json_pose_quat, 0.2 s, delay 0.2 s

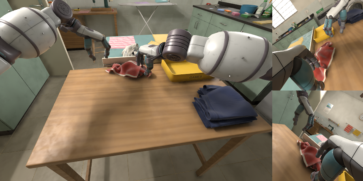R 805 -147 122, 30 9 -95, 91 28 32, 51, tips 21 22 153, 30 94 155, 6 94 155. L 942 77 138, 1 -6 -100, -23 97 -6, 48, tips 21 -24 153, 30 -92 154, 6 -92 154. Base. Head -10 42. Camera 259 -14 462, 73 -13 -67, -17 -99 0
{"right": {"position": [0.805, -0.147, 0.122], "rotation": [0.096, 0.585, 0.795, 0.129], "gripper": 0.051, "thumb": [0.021, 0.022, 0.153], "index": [0.030, 0.094, 0.155], "middle": [0.006, 0.094, 0.155]}, "left": {"position": [0.942, 0.077, 0.138], "rotation": [0.000, -0.117, 0.993, -0.030], "gripper": 0.048, "thumb": [0.021, -0.024, 0.153], "index": [0.030, -0.092, 0.154], "middle": [0.006, -0.092, 0.154]}, "base": [0.000, 0.000, 0.000], "head": [-0.173, 0.731]}

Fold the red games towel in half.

{"right": {"position": [0.827, -0.130, 0.075], "rotation": [0.127, 0.596, 0.776, 0.164], "thumb": [0.022, 0.023, 0.153]}, "left": {"position": [0.981, 0.058, 0.088], "rotation": [0.006, -0.051, 0.998, -0.026], "gripper": 0.049, "thumb": [0.021, -0.023, 0.153], "middle": [0.006, -0.093, 0.155]}, "head": [-0.174, 0.731]}
